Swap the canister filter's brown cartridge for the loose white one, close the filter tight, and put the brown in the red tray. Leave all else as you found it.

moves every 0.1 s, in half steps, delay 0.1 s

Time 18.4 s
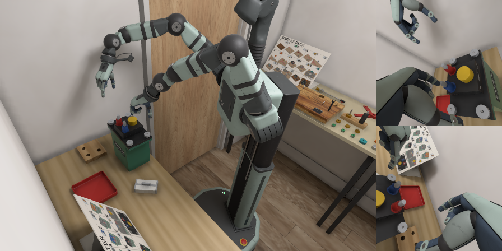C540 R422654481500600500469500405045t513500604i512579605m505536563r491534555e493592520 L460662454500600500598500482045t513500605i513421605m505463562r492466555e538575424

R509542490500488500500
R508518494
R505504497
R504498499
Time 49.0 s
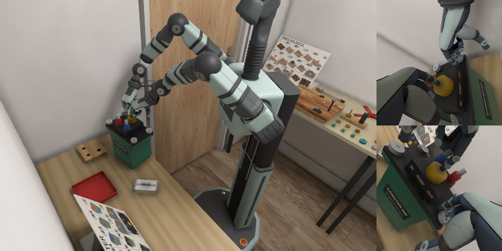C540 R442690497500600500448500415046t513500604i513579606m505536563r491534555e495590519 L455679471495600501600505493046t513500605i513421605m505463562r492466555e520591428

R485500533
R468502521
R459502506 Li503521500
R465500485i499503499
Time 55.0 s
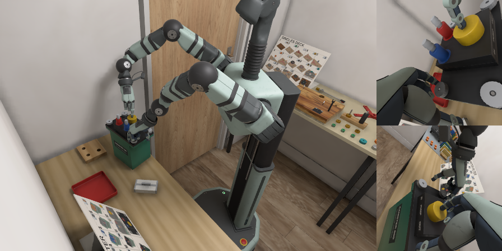C540 R444679484499600497524497403048t513500604i511583604m505536563r491534555e489597519 L456691446501600500599499514045t513500605i512421605m505463562r492466555e517594417

Ri502493502
Ri503491503 L499500498
Ri503490503
Ri503489503 L501500496
Ri503488502 L511498488
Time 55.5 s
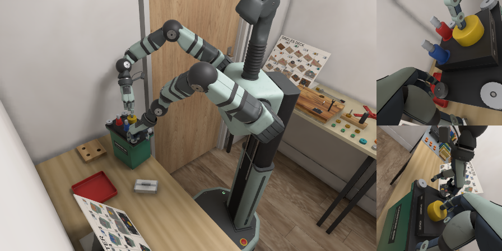C540 R444679484499600496524496403048t513500604i512584605m505536563r491534555e489598520 L456691446501600500599499514045t513500605i512421605m505463562r492466555e517594417

Ri503488502 L524496477
Ri503487502 L534498482
Ri502486501 L538498495
L533498515
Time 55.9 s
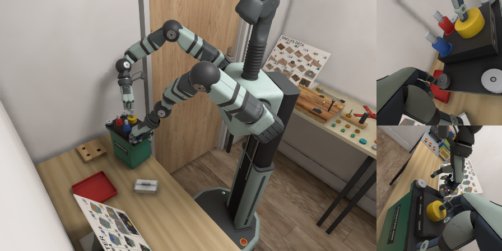C540 R443679483500600496524496403047t513500604i513582605m505536563r491534555e489598520 L460691443501600500599499514046t513500605i512419605m505463562r492466555e518592414

Ri502486501 L523500533i501504501
L500500539
L480500538i503501501
Ri503486502 L467500523
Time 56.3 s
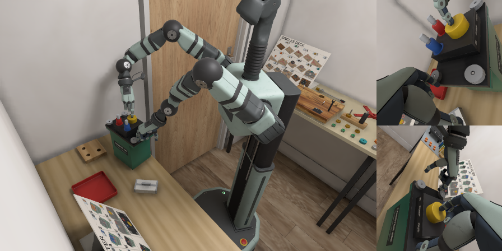C540 R444679482499600496524496403046t513500604i512580605m505536563r491534555e489598520 L465691448501600500599499515044t513500605i512424606m505463562r492466555e519591418

L460500504i502495500
L468502481i500496499
Ri503483502 L480500464i499495499
Ri503482502 L500500461i498497499e499500465
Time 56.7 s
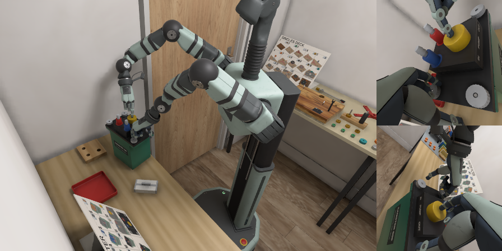C540 R444679483499600495524496403047t513500604i512582605m505536563r491534555e489598520 L458691450502600500599499514044t513500605i515423606m505463562r492466555e517593419

Ri503481502 L514500460i498498499
Ri502480501 L529500474i497501500
L538498495i498504500
Ri502481501 L533498517
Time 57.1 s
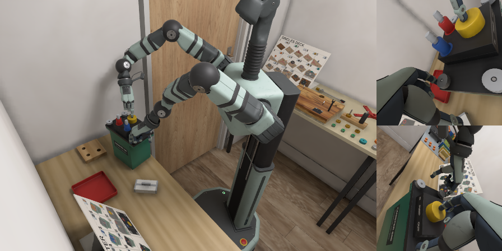C540 R443679483500600495524496403046t513500604i513580605m505536563r491534555e489598520 L460691443501600500599499514047t513500605i513418605m505463562r492466555e518592413

L521500532i500503501
L500502539i501502501
L481500543i503502501
L466502529i504498500
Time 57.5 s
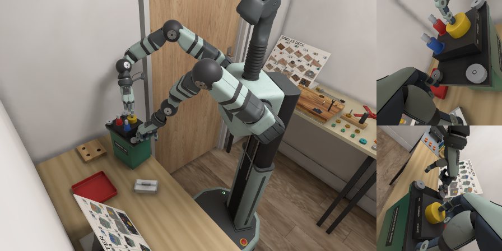C540 R444678482499600496524496403045t513500604i512578605m505536563r491534555e489598520 L465690447501600500599499515044t513500605i510425606m505463562r492466555e519591417

R499526510 L459502508i503495500
L465500483i502491499
L476500465i500492499
L496500460i499494499
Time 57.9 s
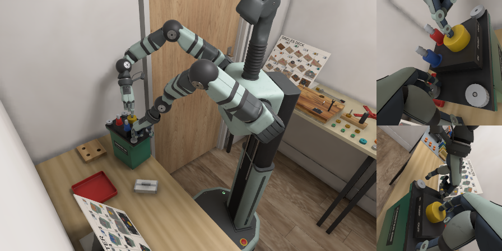C540 R444679483499600495524496403046t513500604i513580605m505536563r491534555e489598520 L459691450502600500599498514044t513500605i515424606m505463562r492466555e517593419

Ri503480501 L514500460i499497499
L528500478i498500500
Ri502480500 L536500497i498503500
L531500518i498503500
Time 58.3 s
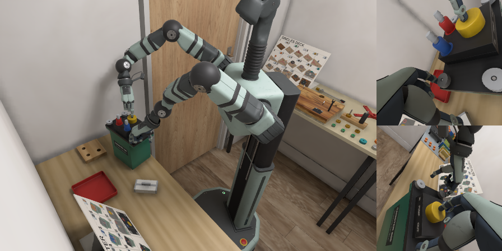C540 R444678482499600496524496403046t513500604i513579605m505536563r491534555e489598520 L460691443501600500599499514047t513500605i514417605m505463562r492466555e518592414

L520500534i499505500
L502500542
L483500543i503504501
Ri503483501 L465500530
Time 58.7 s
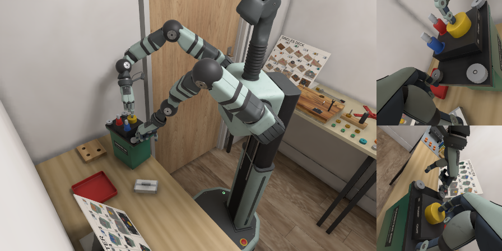C540 R444678482499600496524496403045t513500604i512577605m505536563r491534555e489598520 L465690447501600500599499515044t513500605i510424605m505463562r492466555e519591418

L456500510i503495501
L463502484i502492500
L476500465i500490499
L496500458i499492499
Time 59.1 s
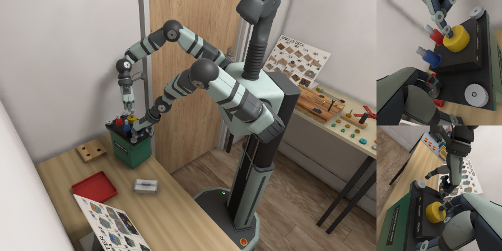C540 R444679483499600496524496403047t513500604i512581605m505536563r491534555e489598520 L459690450502600500599498514043t513500605i515426606m505463562r492466555e517593419

L513500458i497495499
Ri502478501 L527500474i498500500
L534498496i498503500
L531500518i499504500
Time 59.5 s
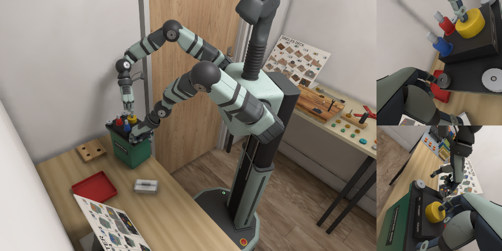C540 R444678482499600496524496403046t513500604i513579605m505536563r491534555e489598520 L461690442501600500599499514048t513500605i513416605m505463562r492466555e519591414

L520500534i499504501
L502500542i501504501
L481500541
L466502529
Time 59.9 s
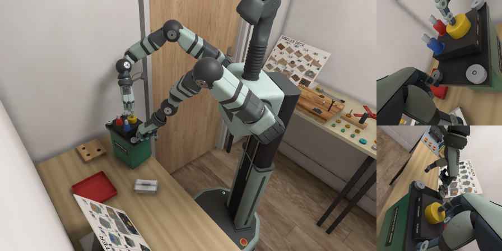C540 R444678482499600496524496403045t513500604i512578606m505536563r491534555e489598520 L465690447501600500599499515044t513500605i510424606m505463562r492466555e520590418

L457502508i502495499
Ri503481500 L463500482i501493499
L476500465i500491499
L494500457i499492499
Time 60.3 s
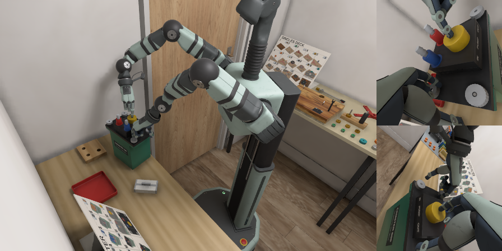C540 R444679482499600495524496403046t513500604i512580605m505536563r491534555e489598520 L459690450502600500599498514043t513500605i515426606m505463562r492466555e517593420

L513500458
Ri502478500 L529498476
L536498497i498502500
L531500518i498503500e503496505
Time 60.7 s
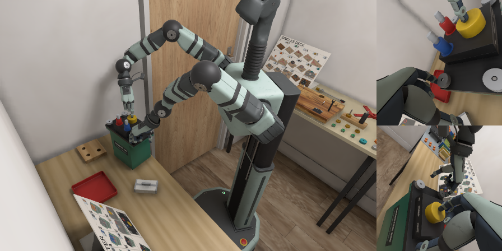C540 R444678482499600496524496403045t513500604i513578605m505536563r491534555e489598520 L461690442501600500599499514047t513500605i514417605m505463562r492466555e519591414

L520502536
L500502541i500503501
L481500541i503503501
Ri503482501 L466500529
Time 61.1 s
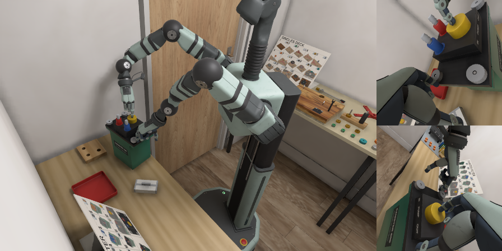C540 R444678482499600496524496403045t513500604i512577605m505536563r491534555e489598520 L465690447501600500599499515044t513500605i510424605m505463562r492466555e519590418

L457500508i503495500
L455500482i502491499
L460500463i500490499
L473500466i499491499
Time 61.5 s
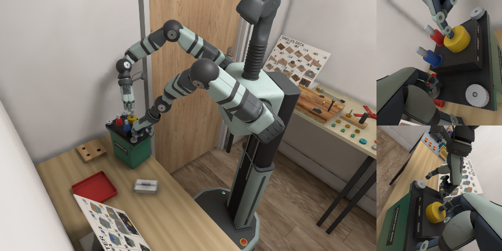C540 R444679483499600496524496403046t513500604i512580605m505536563r491534555e489598520 L458690450502600500599498514043t513500605i515426606m505463562r492466555e517593419

Ri503478501 Li498497500
Li499501500
Li499503500
Li500503500
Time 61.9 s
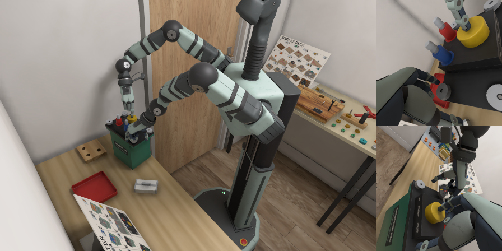C540 R444678482499600496524496403045t513500604i513578606m505536563r491534555e489598520 L455690445501600500599499514047t513500605i513419605m505463562r492466555e517594417

hold
L498502501
L497502503
Ri502480500
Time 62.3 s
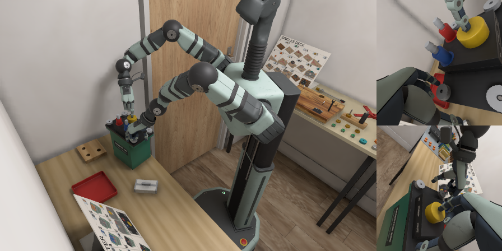C540 R444678482499600496524496403045t513500604i513579606m505536563r491534555e489598520 L455690445501600500599499514045t513500605i513421605m505463562r492466555e517594417

L497500503
hold
hold
L519500490
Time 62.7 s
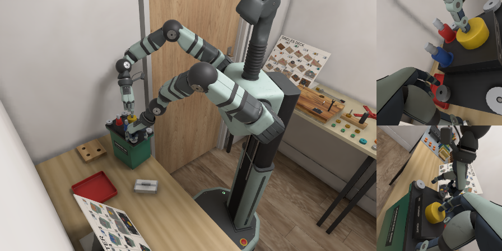C540 R444678482499600496524496403045t513500604i513578605m505536563r491534555e489598520 L454690446501600500599499514045t513500605i513421605m505463562r492466555e516594417

L536500480
L540500487
L536500503
L530500522
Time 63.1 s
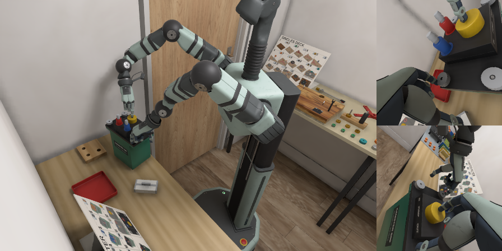C540 R444678482499600496524496403045t513500604i513578605m505536563r491534555e489598520 L461690443501600500599499514046t513500605i512419605m505463562r492466555e519591414

L519500538i501504501
L499500545i502505501
L480500547i504503501
Ri503483500 L462502528i504497500
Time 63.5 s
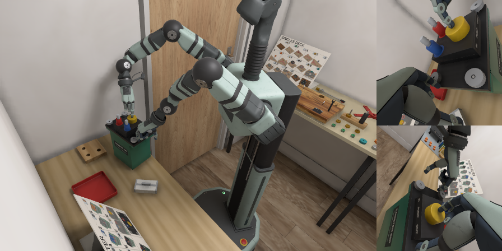C540 R444678482499600496524496403044t513500604i512577605m505536563r491534555e489598520 L464690449501600500599499515042t513500605i511427606m505463562r492466555e519590419

L457502506i502494500
L468500481i501493500
L484500467i500494499
L502500466i499497499
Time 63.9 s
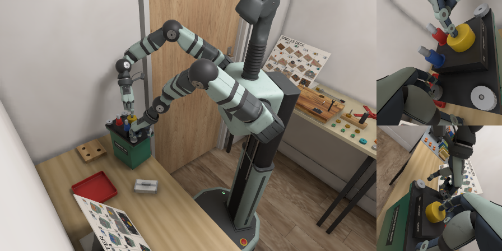C540 R444679482500600495524496403046t513500604i513580605m505536563r491534555e489598520 L457690448501600500599499514045t513500605i515421606m505463562r492466555e517593420

L518500471i498500500
Ri502480501 L529498485i498502500
Ri502480501 L534500502i499503500
Ri502480501 L530500522i500505501
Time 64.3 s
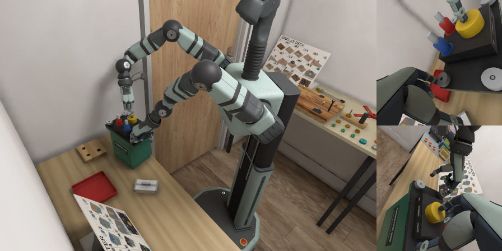C540 R444678482499600496524496403046t513500604i513579605m505536563r491534555e489598520 L461690443501600500599499514047t513500605i512418605m505463562r492466555e519591415

L519500538i501506501
L499500545i502506501
L479502548i504504501
L464502530
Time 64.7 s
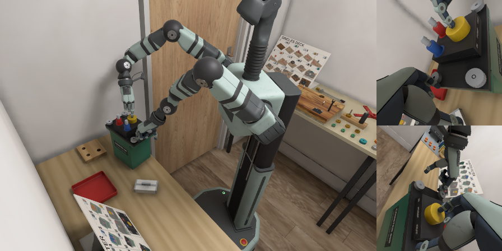C540 R444678482499600496524496403044t513500604i512576606m505536563r491534555e489598520 L464690448501600500599499515042t513500605i511428606m505463562r492466555e520590419

Ri503483500 L459502506i503494500
L468500481i501494500
L482500466i500494499
R502524507511502499500 L501500463i499496499
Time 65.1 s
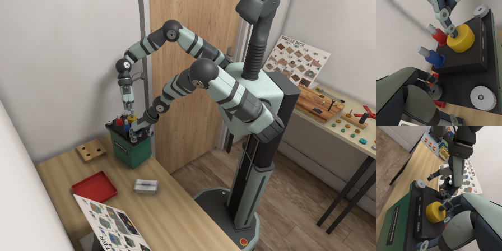C540 R444679483500600495524496403046t513500604i513580605m505536563r491534555e489598520 L457690449501600500599499514044t513500605i515423606m505463562r492466555e518593420

L518500468i499497499
L531498485i498500500e507492479
L534500502
L528500521i499505501
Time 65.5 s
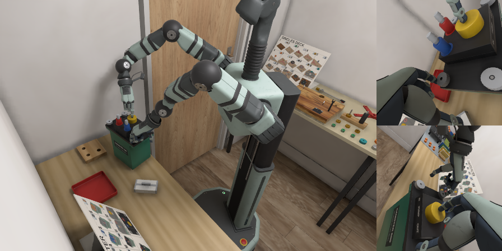C540 R444678482500600496524496403045t513500604i513578605m505536563r491534555e489598520 L461690443501600500599499514048t513500605i513415604m505463562r492466555e519591415

Ri502481501 L519500538i500507501
R501526513 L501500546i502508502
L483500549i504508502
Ri502486500 L466504545i505506502
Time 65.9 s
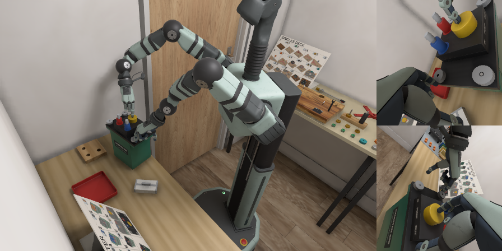C540 R444678481500600496524496403042t513500604i513572606m505536563r491534555e489598520 L464689445501600499598500518046t513500605i509420605m505463562r492466555e520590418

Ri501491500 L458508537i505504501
Ri501495500 L462510521i505501501
Ri501499501 L476510506i506501501
Ri502499501 L497510495i507501501
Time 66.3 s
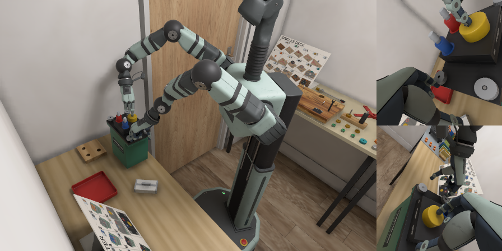C540 R444678482499600496524496403042t513500604i512571606m505536563r491534555e489598520 L458689445500600499598500518044t513500605i510424605m505463562r492466555e518593420

Ri503496501 L515506491i507499500
Ri505493501 L529502499i507500500
Ri506489502 L537500507i505499500
Ri507486502 L534498519i499498500
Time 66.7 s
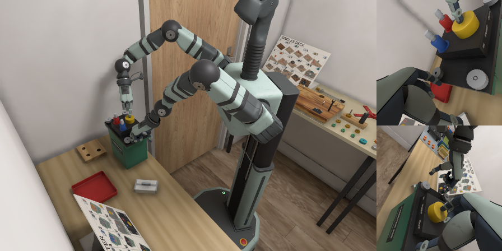C540 R442679483499600495522496403048t513500604i509583604m505536563r491534555e489598520 L462690444501600500599499515044t513500605i517424606m505463562r492466555e519590415

Ri507484502 L523498531i496498500
Ri508484502 L502500533
Ri508485502 L482500531
Ri508485502 L469500515
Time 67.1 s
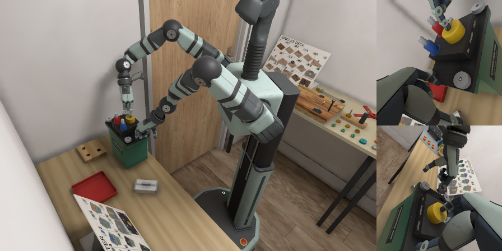C540 R443679483499600496522496403046t513500604i510580604m505536563r491534555e489597520 L463690450501600500599499514045t513500605i513421606m505463562r492466555e520590419

Ri509485502 L465500499
L464500479
Ri509484502 L471500466
L483498471
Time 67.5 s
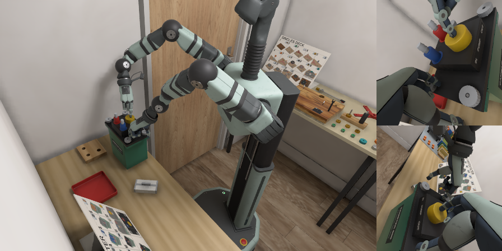C540 R443679483499600495523496403046t513500604i512580605m505536563r491534555e489597520 L456690449502600500599498513043t513500605i515425606m505463562r492466555e517593420

Ri507483502 L491498477i496493499
Ri507482502 Li495490498
Li494488498
Ri506481502 L494496482i493486497
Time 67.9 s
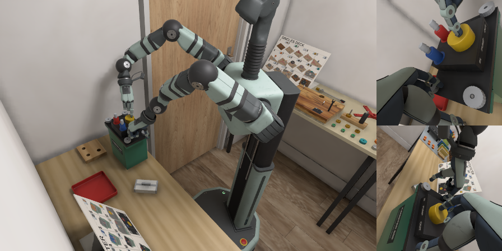C540 R443679483499600495522496403047t513500604i513581605m505536563r491534555e489598520 L455690449502600501599498512041t513500605i517430607m505463562r492466555e517593418

L494476482i493484496
Ri505481501 L492456482i492484496
Ri505481501 L493460480i492483495
Li495493498
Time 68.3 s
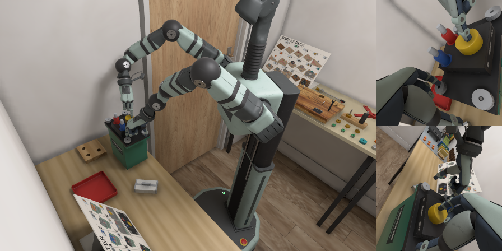C540 R443678483499600495523496403046t513500604i514579606m505536563r491534555e489598520 L454684446501600500599499513047t513500605i511417604m505463562r492466555e519591417

Li502505502
Li503508503
hold
Ri503486500
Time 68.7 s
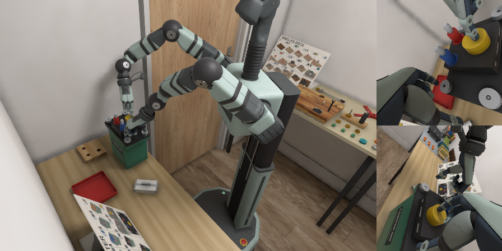C540 R443678482499600495523496403044t513500604i514576606m505536563r491534555e489598520 L454684446501600500599499514046t513500605i511419605m505463562r492466555e520590417

L501500502i501501500
Ri503486501
hold
L502498500
Ri504486501
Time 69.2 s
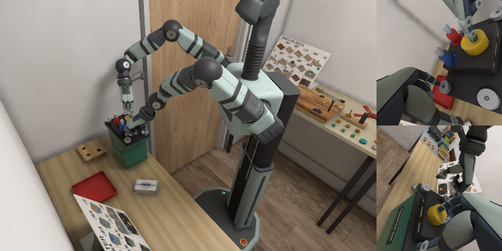C540 R443678482499600496523496403045t513500604i513578606m505536563r491534555e489598520 L454684446501600500599499514045t513500605i513421605m505463562r492466555e520590417

L502500500
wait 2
R508512508i503486501 L498500500500502500500
R508496508 L496500499500504500500
R505484505508502500500 L492500498500504500500
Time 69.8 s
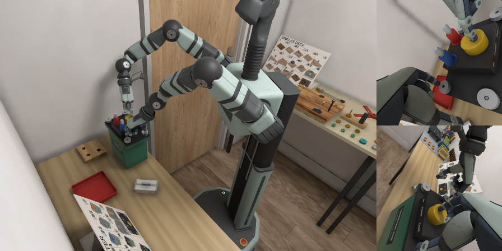C540 R443678483500600496523496403045t513500604i514578606m505536563r491534555e489597520 L454684446501600500599499514045t513500605i513421605m505463562r492466555e520590417

R500474500506506501500i501493500 L490500498500506500500
R498478493504518501500i498509499 L489500495501510502500
R497494487502526500500i497513499 L487504493501512502500
R499510489502518500500i497512499 L484510490500512502500
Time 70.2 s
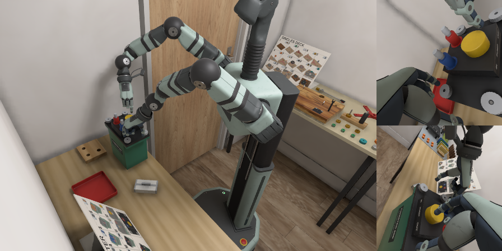C540 R443675483500600499516499401039t513500604i516567607m505536563r491534555e492594519 L451684446501600500600499508045t513500605i513421605m505463562r492466555e519591415

R501522496502508500500 L483518494500512500500
R500524502 L490522498500508500500
R500522506 L497520497
R504522507 L502514500502502500500
